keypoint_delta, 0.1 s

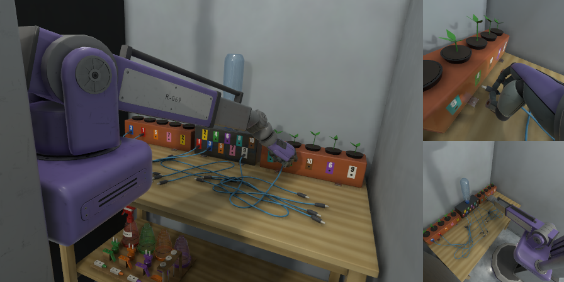R 294 391 1007, 12 90 42, 95 2 -31, 0, tips 18 37 105, 20 57 103, 7 32 75, -8 28 69, -16 30 58. Base. Camera 444, 1 30 96, 100 -5 0

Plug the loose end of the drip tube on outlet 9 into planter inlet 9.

R543489469502502497502502496t502512491i502490495m500499496r500500496l500500500 B500500500
